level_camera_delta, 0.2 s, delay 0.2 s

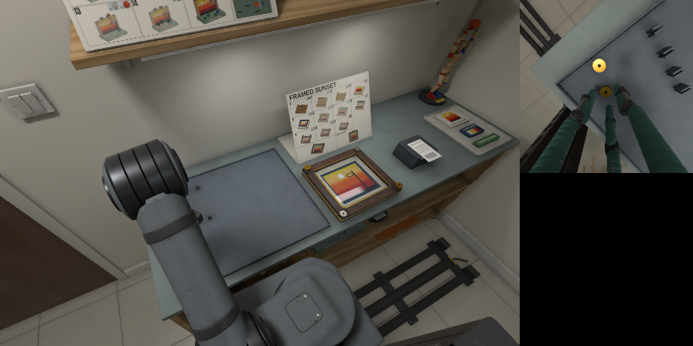R -206 775 296, 0 100 1, -54 -1 84, 40. Base. Head -26 50. Camera 824, 0 77 64, 100 0 0

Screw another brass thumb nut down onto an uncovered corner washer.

R499530500500500500500 B500500500 E500500
